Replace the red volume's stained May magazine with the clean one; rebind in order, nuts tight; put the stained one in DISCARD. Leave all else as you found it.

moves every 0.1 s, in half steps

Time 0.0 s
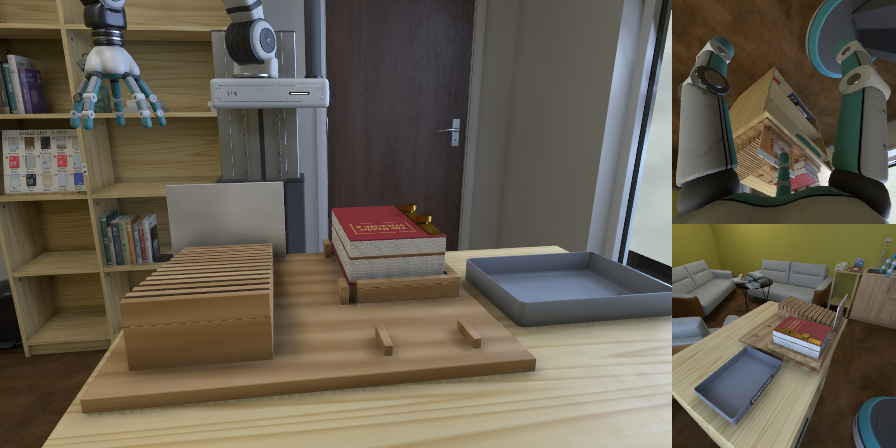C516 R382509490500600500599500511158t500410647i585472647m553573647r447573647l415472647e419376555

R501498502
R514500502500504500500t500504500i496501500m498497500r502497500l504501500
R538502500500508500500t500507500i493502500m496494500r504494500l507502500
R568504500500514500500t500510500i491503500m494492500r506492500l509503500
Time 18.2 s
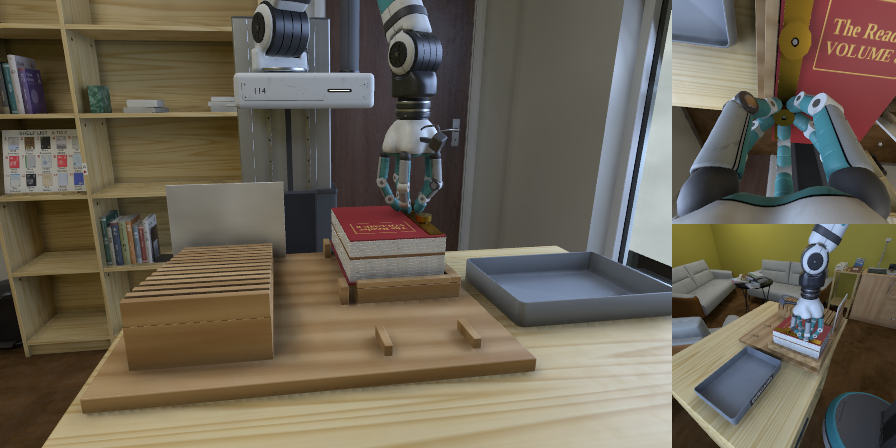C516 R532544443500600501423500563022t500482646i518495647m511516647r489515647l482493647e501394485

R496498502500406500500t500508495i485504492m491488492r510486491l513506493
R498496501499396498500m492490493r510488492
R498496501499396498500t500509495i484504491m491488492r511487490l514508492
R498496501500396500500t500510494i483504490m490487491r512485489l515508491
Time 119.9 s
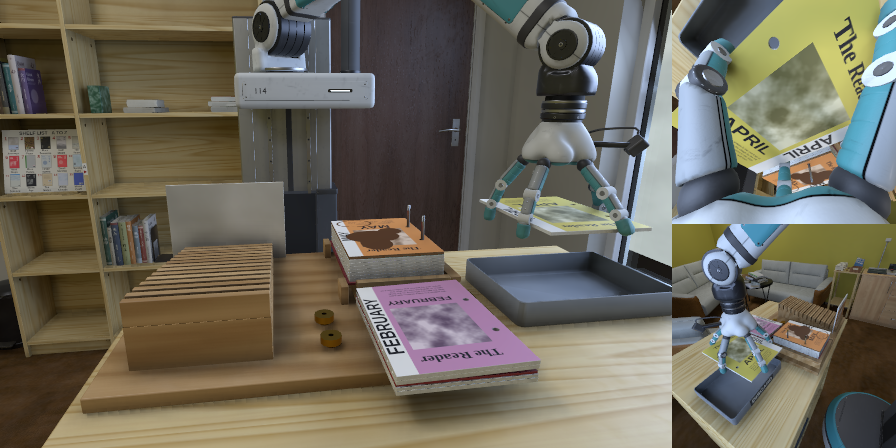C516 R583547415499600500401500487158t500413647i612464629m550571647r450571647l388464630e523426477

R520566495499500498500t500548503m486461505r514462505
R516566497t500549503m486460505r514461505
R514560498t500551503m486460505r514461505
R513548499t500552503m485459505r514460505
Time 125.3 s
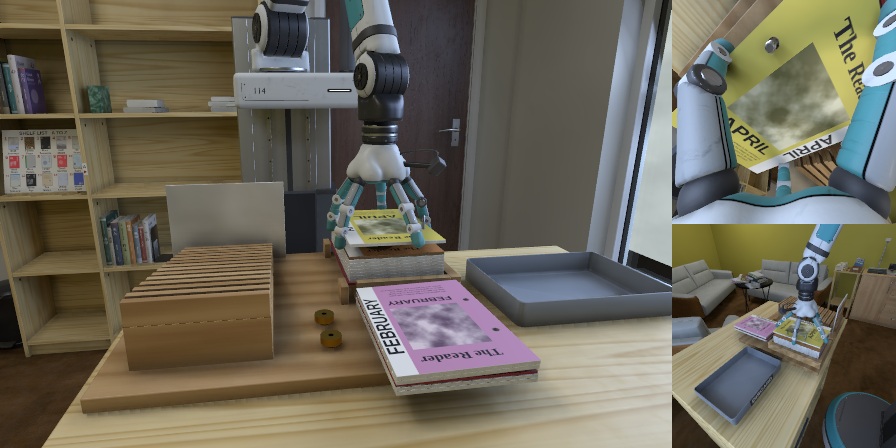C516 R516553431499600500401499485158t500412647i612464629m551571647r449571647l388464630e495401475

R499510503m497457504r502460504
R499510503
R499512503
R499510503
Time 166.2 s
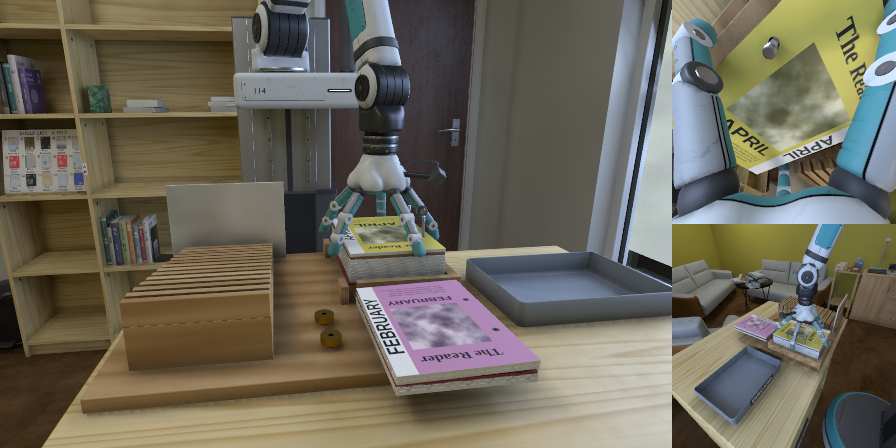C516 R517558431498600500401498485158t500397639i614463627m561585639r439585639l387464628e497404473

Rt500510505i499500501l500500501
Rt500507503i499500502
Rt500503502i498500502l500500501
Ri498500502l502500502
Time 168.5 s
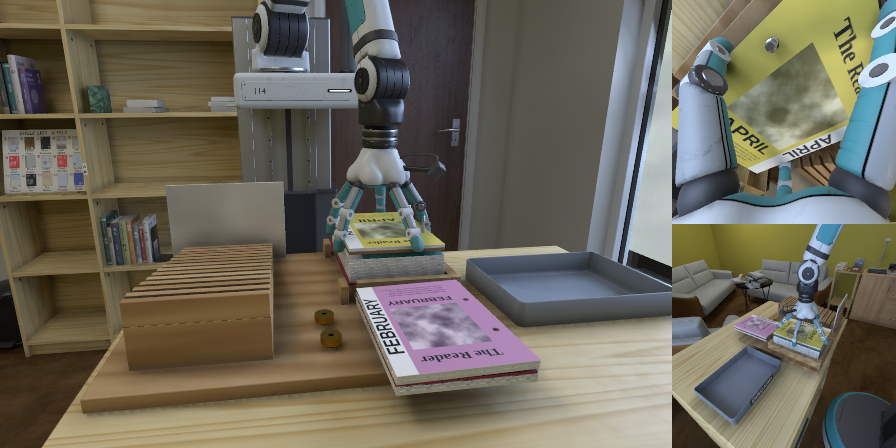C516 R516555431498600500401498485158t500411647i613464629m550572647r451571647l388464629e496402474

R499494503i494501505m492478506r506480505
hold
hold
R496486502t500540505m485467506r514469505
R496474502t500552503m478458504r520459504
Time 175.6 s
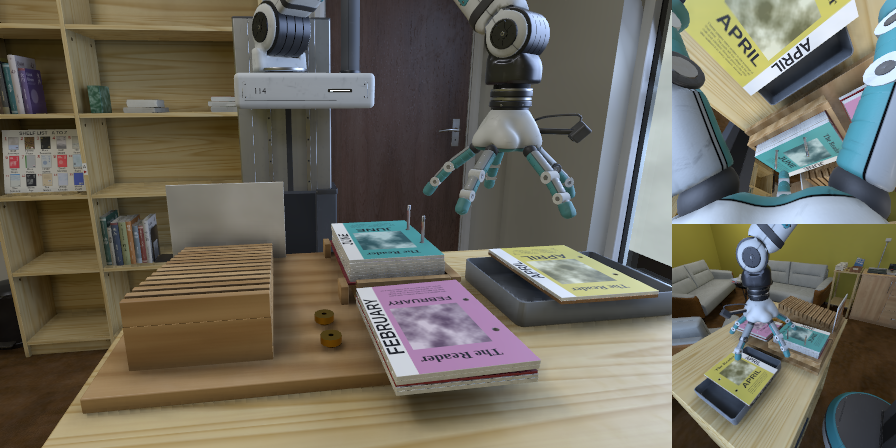C516 R562540422499600500401499486158t500383627i613463628m569596629r431595629l388463629e513409480

R390498533
R390498533499500503500
R390498533
R392498534
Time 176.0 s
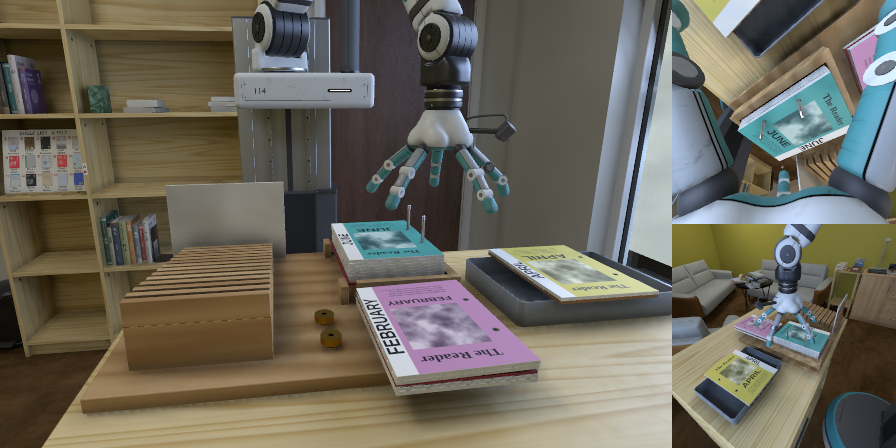C516 R538540428499600499401499486158t500383627i613463628m569596629r431595629l388463629e502398482

R394498533
R408498529
R429498522
R456498514501498502500
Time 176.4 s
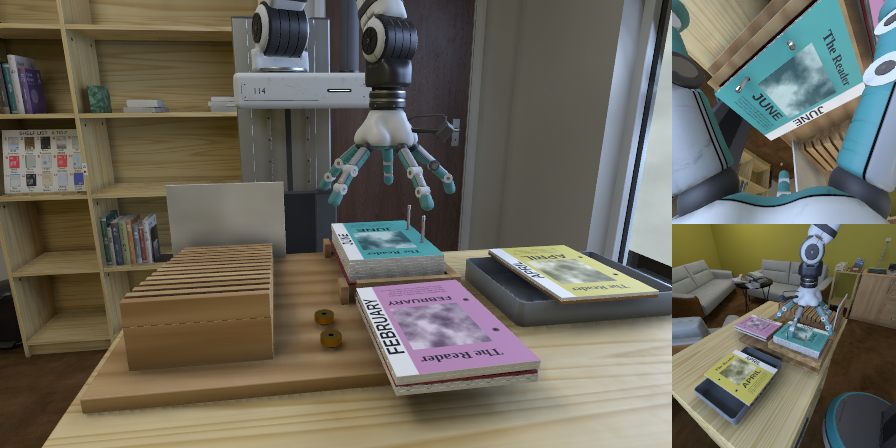C516 R518540434499600499401499486158t500383627i613463628m569596629r431595629l388463629e493391483

hold
hold
R499498503
hold
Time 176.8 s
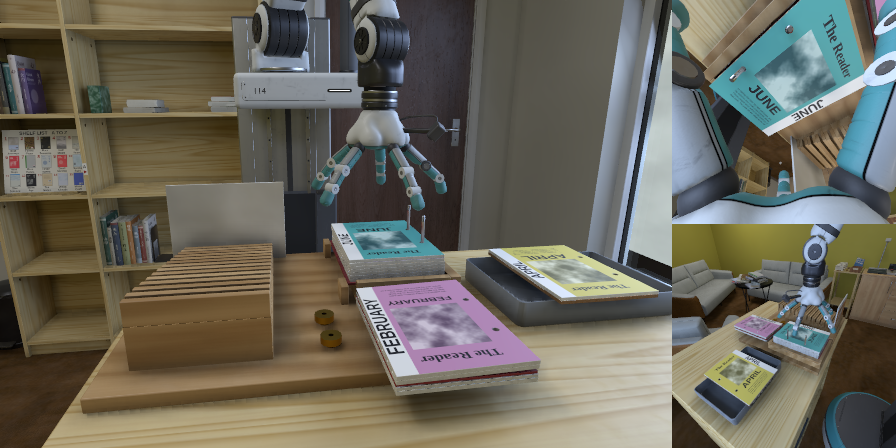C516 R516540435498600500401498485158t500383627i613463628m569596629r431595629l388463629e492391483

Rt500501501m500499501r500499501
Rt500507507m496494506r504494506
Rt500516513i500500501m490486512r510486512l499500500
Rt500521516i499500501m486481515r514481515l501500501
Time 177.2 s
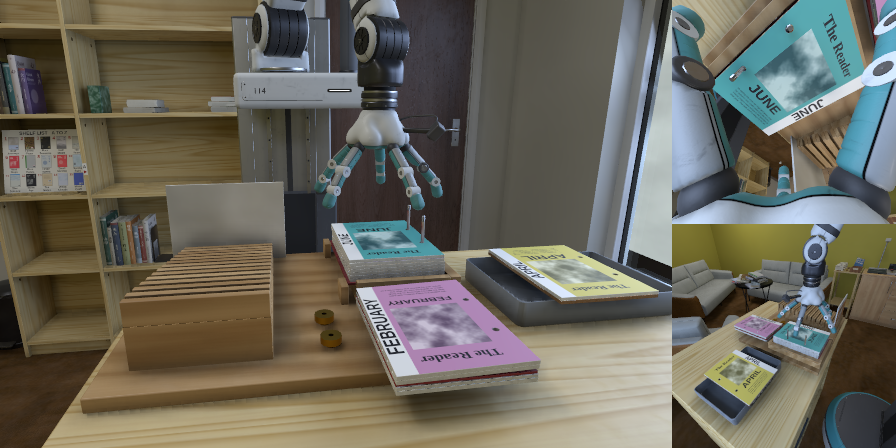C516 R516540435498600500401498485158t500393636i614463628m563587637r437587637l386463628e492391483

Rt500520513i500500501m489484512l500500501
Rt500513507m492489507r508489507
Rt500507503m496494504
Rt500502501
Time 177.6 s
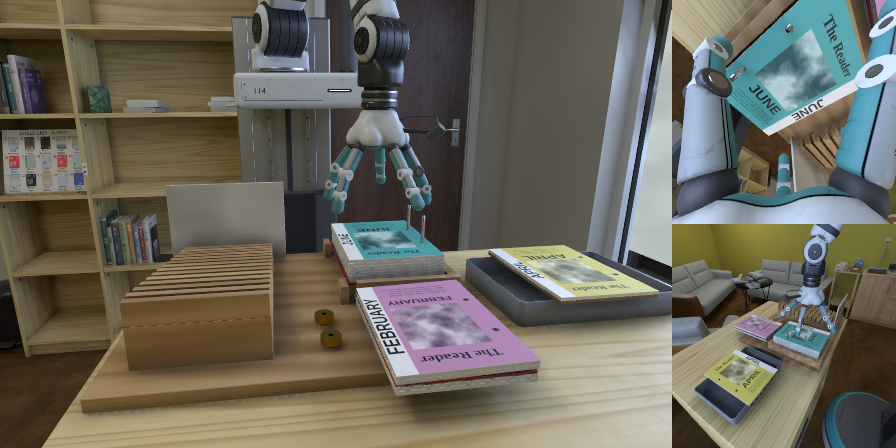C516 R516540435498600500401498485158t500410646i613463629m554574646r446574646l387463629e492391483

hold
R486492504500494500500t500503500m497496500r503496501
R468480508499482498500t500507500m495494500r505493501
R453470508499472498500t500510500m494492500r506491501
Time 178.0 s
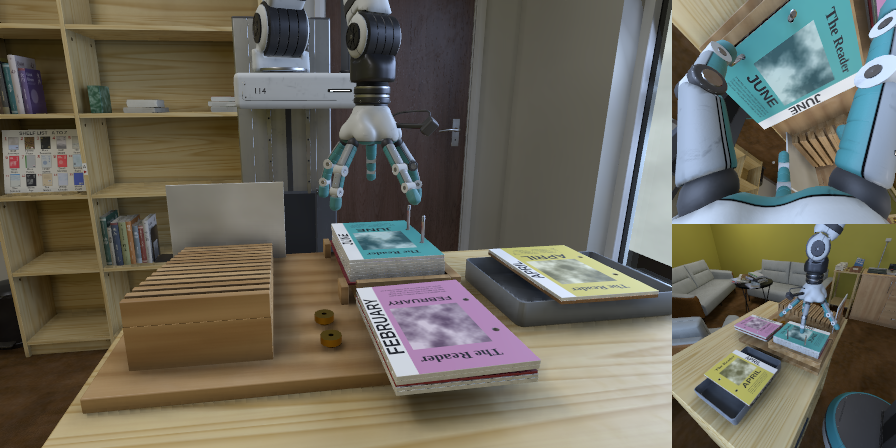C516 R512538436499600499403499476153t500415647i613463629m549568647r450568647l387463629e490389485

R443464510500464500500t500510500m494492500r507491500
R441462511500462500500t500509500m494492500r506492500
R440464512500462500500t500507500m494491500r506492500
R438468513503460501500t500505500m494491500r506492500
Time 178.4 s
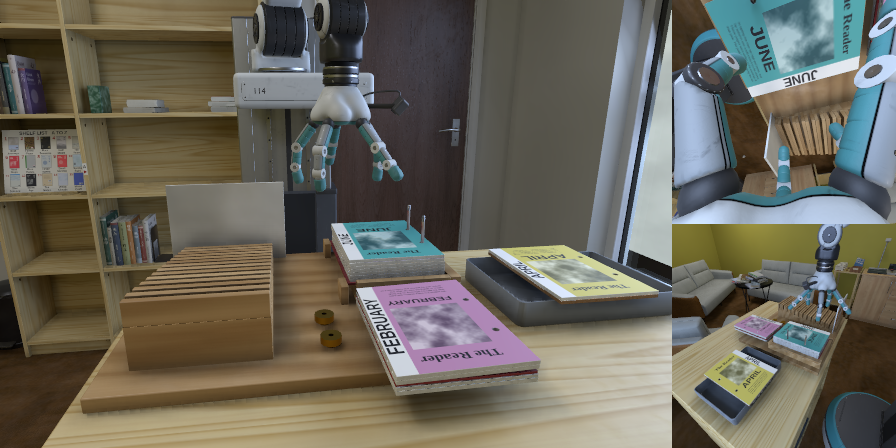C516 R501531437499600499412499452131t500426647i613463629m543559647r457559647l387463629e482383490

R435470512503458501500t500505500m494491500r506492500
R434474510500458500500t500506500m494491500r506492500
R433480513500456500500t500507500m493491500r506492500
R431484514500456500500t500508500m493491500r506491500
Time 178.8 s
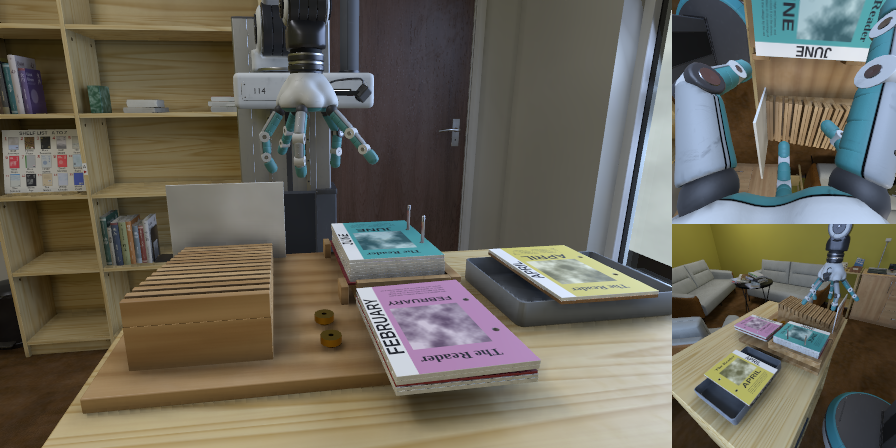C516 R487526440500600500432499427110t500433647i613463629m536549647r464549647l387463629e474378496

R431488514500456500500t500508500m493491500r507491500
R431492514500454500500t500508500m493491500r507491500
R429496513501454502500t500508500m493491500r507491500
R429500513501454502500t500508500m493490500r507490500
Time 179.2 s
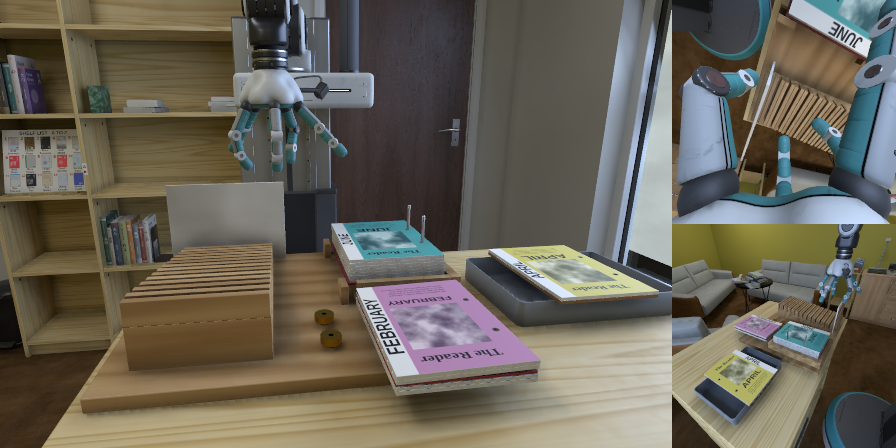C516 R472524442500600500461500408086t500443647i613463629m528538647r472539647l387463629e468376499

R431502514500454500500t500509500m493490500r507490500
R431502514500456500500t500510500m493490500r507490500
R430502514500456500500t500511499m493490499r507490499
R433502513501456502500t500511499m496495499
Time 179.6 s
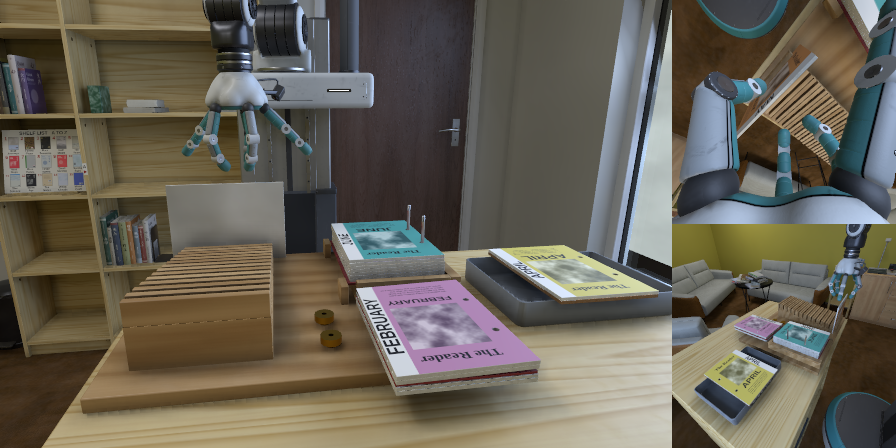C516 R455525445501600500498500400056t500456647i613463629m519526647r481526647l387463629e461376499

R441502511501462502500t500512500m497495500r504495500
R460502509501474502500t500511500m497496500r503496500
R483500506500488500500t500511500
Rt500504499i499501501m497496499r503496499
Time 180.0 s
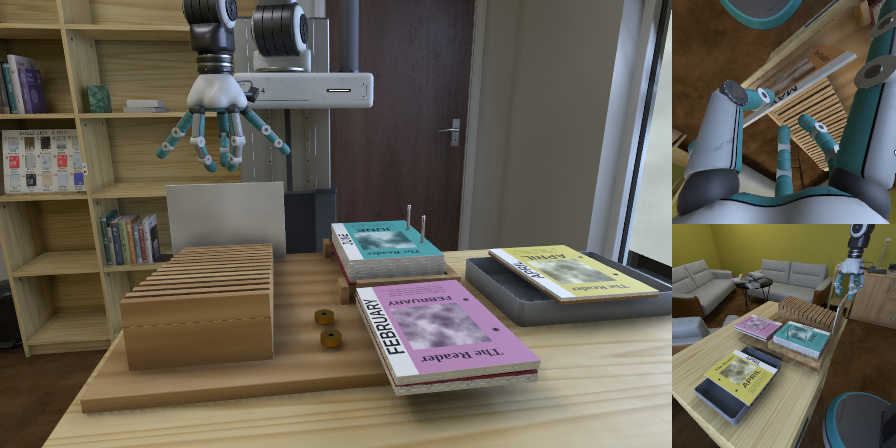C516 R448525446501600500515500401039t500470646i613463629m516521647r484522647l387463629e458376499

Rt500515493i497501503m491487493r510487493l502501502
Rt500501500i500501500m500501500r500499500l500501500
Rt500502499m499499499r501499499
Rt500510496i498501502m495493496r505493496l502501502
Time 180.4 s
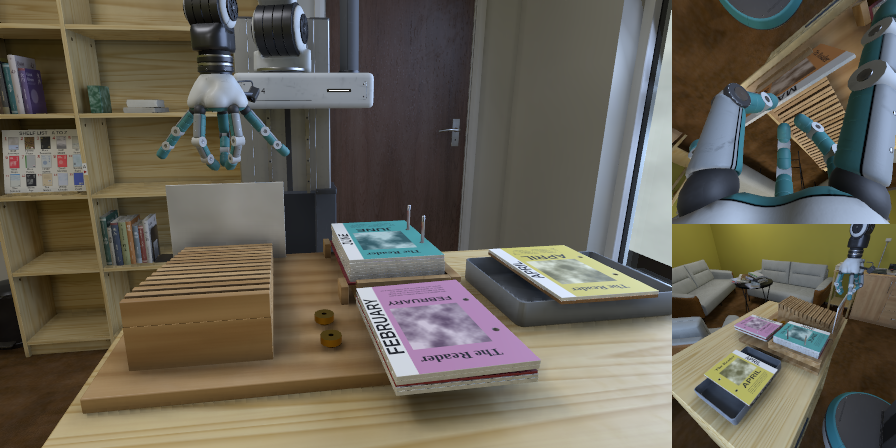C516 R448525446500600500514500401029t500475644i610465632m513517645r488517645l388464630e458376499

Rt500498502i502499498m503504502r497504502l499499499
Rt500501500i502499498m500499500r500499500l501500501
Rt500493505i503499497m506508504r494508504l499499499
Rt500497502
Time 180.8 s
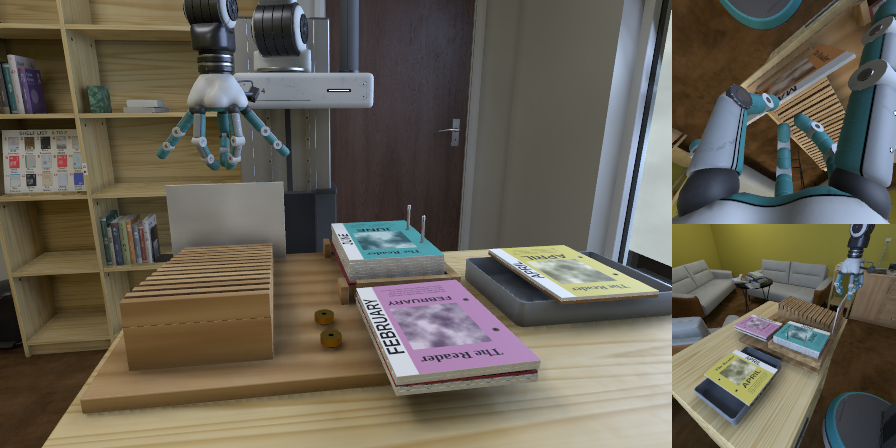C516 R448525446500600500514500401027t500477645i611464631m512517645r488517645l388464630e458376499

Ri503499497m503504502
R499500503
hold
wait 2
R498512501
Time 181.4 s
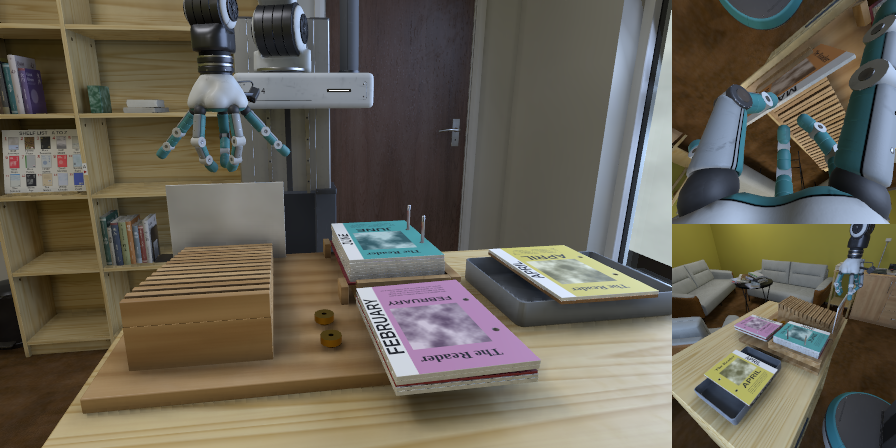C516 R448525446500600500514500401036t500474646i612464630m515521647r485521647l387463629e458376499

R498528501
R499532503
R499532503
R499530503
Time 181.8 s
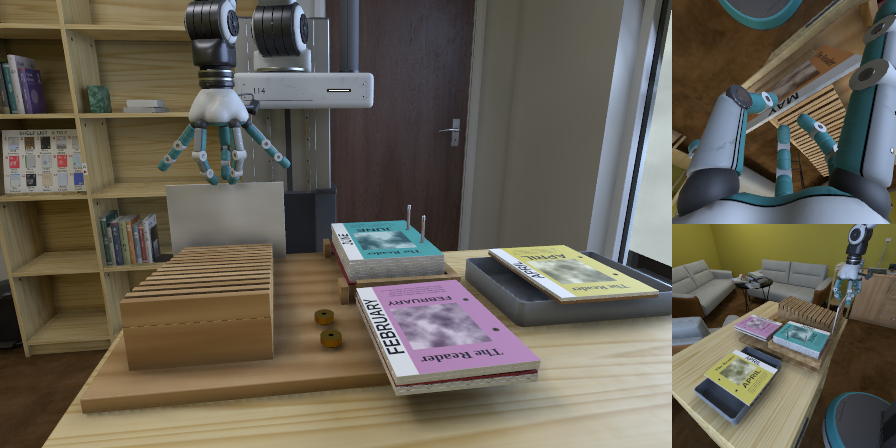C516 R448532446500600500514500401036t500474646i612464630m515521647r485521647l387463629e457380493

R499528503
R499528503
R499526503
R498514501
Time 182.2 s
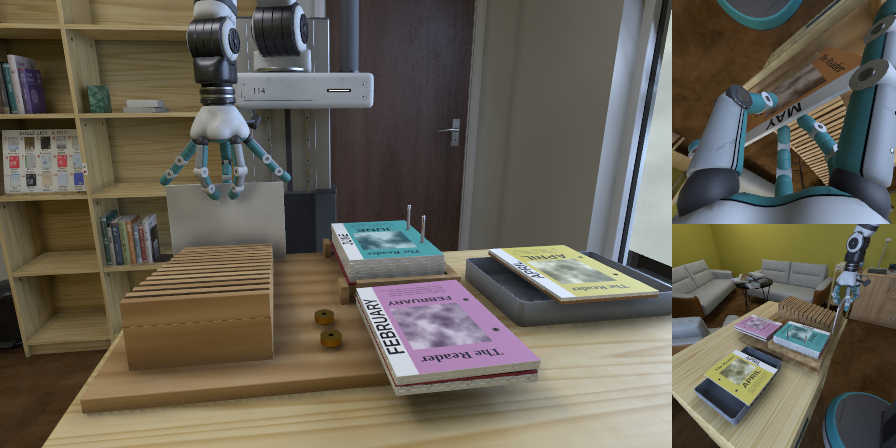C516 R448539446500600500514500401036t500474646i612464630m515521647r485521647l387463629e456383488

R499504503
hold
Rt500501500i501499499m499499500r501498500
Rt500505500m497496500r503496500
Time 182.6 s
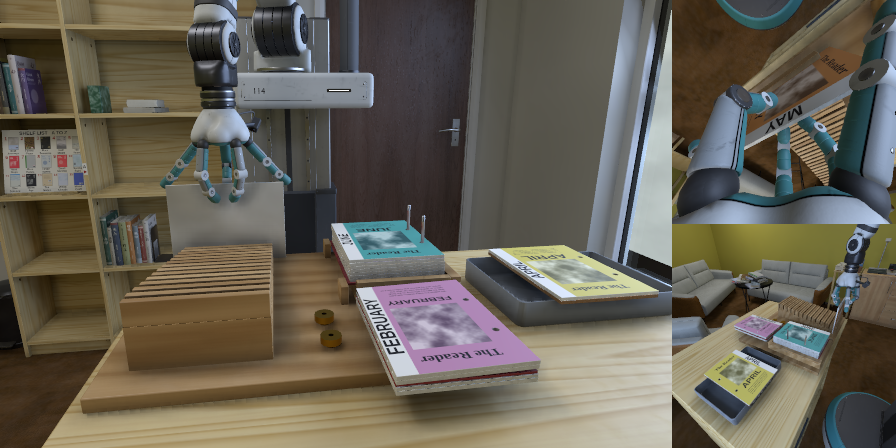C516 R448539446500600500514500401035t500474646i612464630m515521647r485521647l387463629e456384487

hold
Rt500505500m497496500r504496500
Rt500505500m497496500r504496500
Rt500505500m497496500r503496500
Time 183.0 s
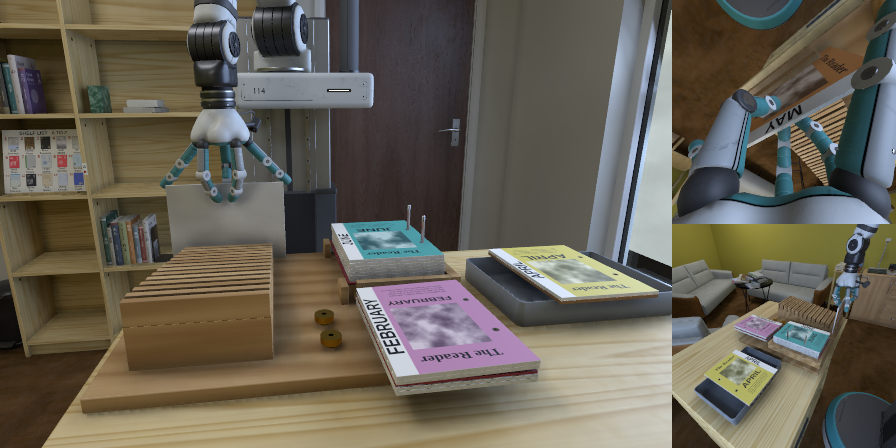C516 R448539446500600500514500401024t500481646i612463630m512516647r489516647l387463629e456384487

Rt500505500m497496500r503495500
Rt500505500m497495500r503495500
Rt500505500m497495499r503495499
Rt500505500m496495499r504495499
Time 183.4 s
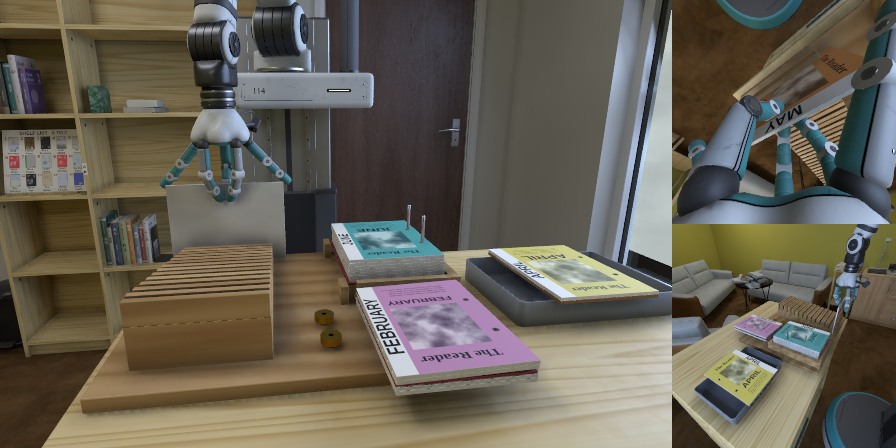C516 R448539446500600500514500401011t500487647i612463630m509511647r492511647l387463629e456384487

Rt500505500m496496500r504495500
Rt500505500m497496500r503496500
Rt500500499m496496500r501499500
Rt500503498m497497498r503496497
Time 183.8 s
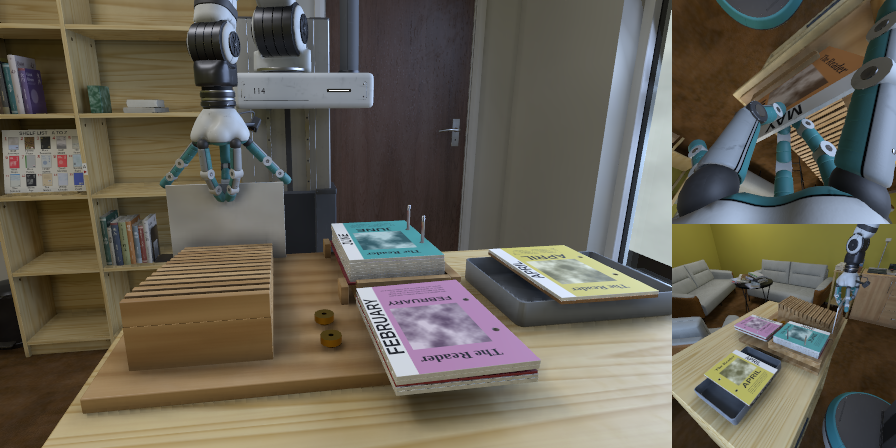C516 R448539446500600500514500401005t500490647i612463630m507508648r493508648l387463629e456383487

Rt500509494i498501502m494493494r506492494l502501502
Rt500515491i495502504m492490491r510488491l505502505
Rt500516490i493503506m491489490r510488490l507502506
Rt500515491i494502505m491489491r510488491l507502506
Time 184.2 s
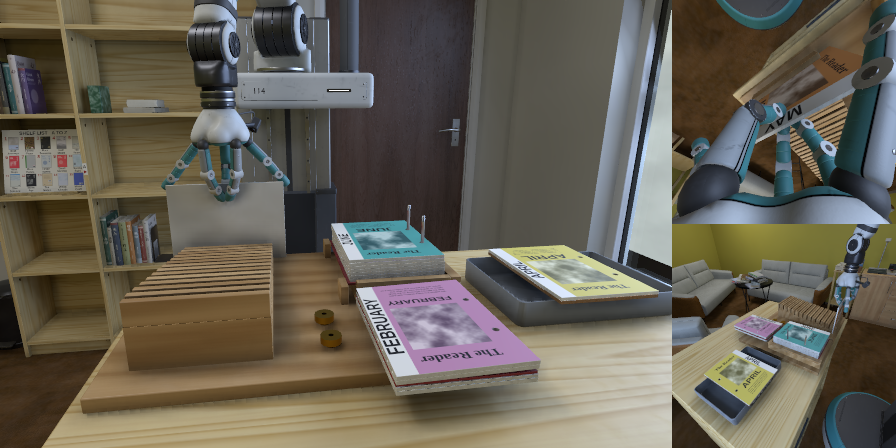C516 R448539446500600500514500401002t500491646i608465634m506507646r494507647l391465633e456384487

Ri494502505l506502505
Ri494502505l506502505
Ri494502504l505502504
R498494501
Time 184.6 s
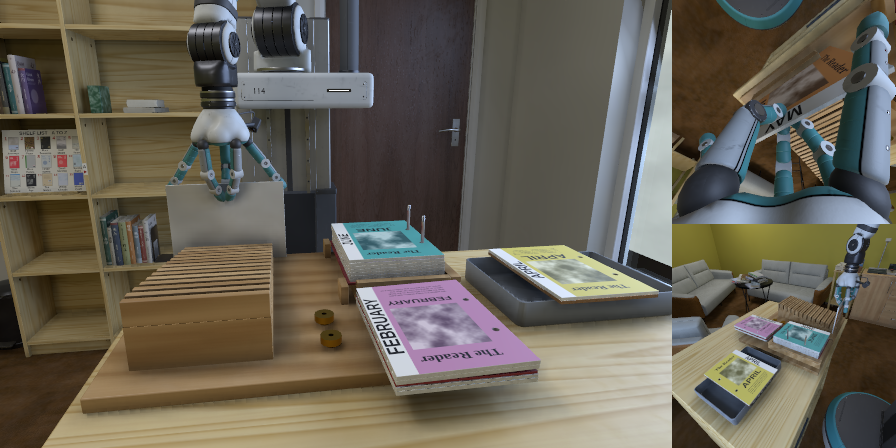C516 R448539446500600500514500401002t500491646i602467638m506507646r494507647l397466638e456384487

R498476501
R499456503i495501503l501500501
R500446504i494502503
R502442504502502499500
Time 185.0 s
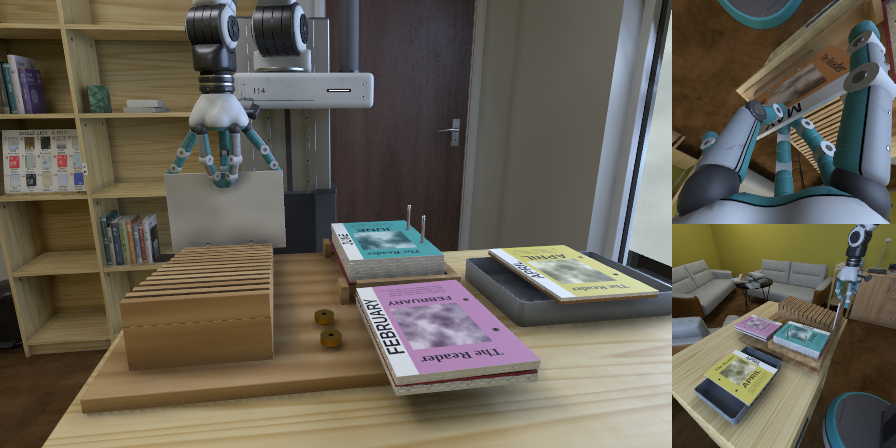C516 R448533446500600500514500401002t500491646i597468641m506507646r495507647l400468640e457379494

R512446497506512495500
R523452492513522490500i496501502m491490492
R531462490520528486500
R536470488523532483500
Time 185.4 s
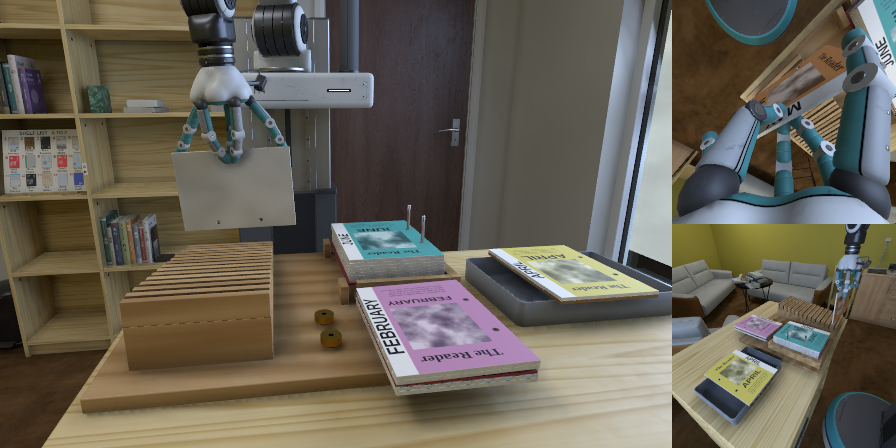C516 R453521445507599509500509400002t500491646i591470644m506507646r495507647l400467640e458377499

R538474487524536480500
R537474490524536480500
R537476490522536481500
R539480489522536481500
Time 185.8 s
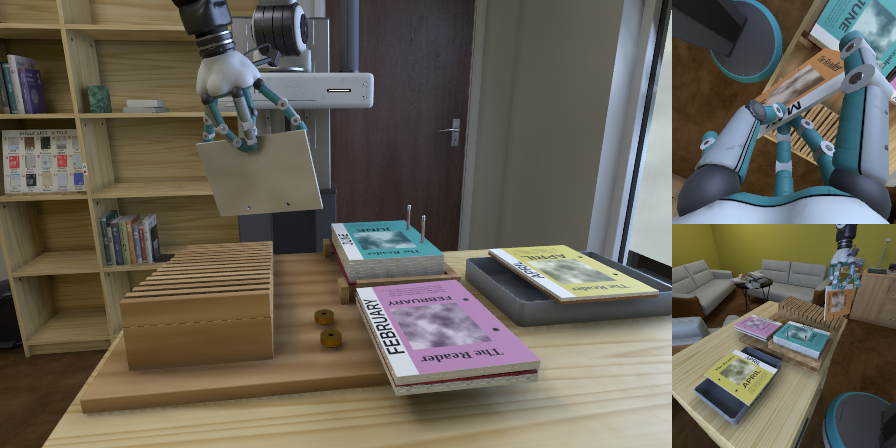C516 R461516443522595521479526406002t500491646i590471645m506507646r495507647l400467640e458379494

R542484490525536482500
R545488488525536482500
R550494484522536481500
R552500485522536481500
